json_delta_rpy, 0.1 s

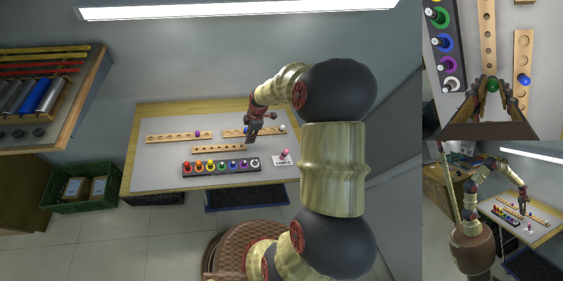R 578 16 96, 1 -1 -100, 99 12 0, 25. Camera 49 194 861, 55 2 -83, 3 -100 0

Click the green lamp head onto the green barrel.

{"arm": {"position": {"x": -16.8, "y": 17.4, "z": 2.4}, "grip": 0.00}}
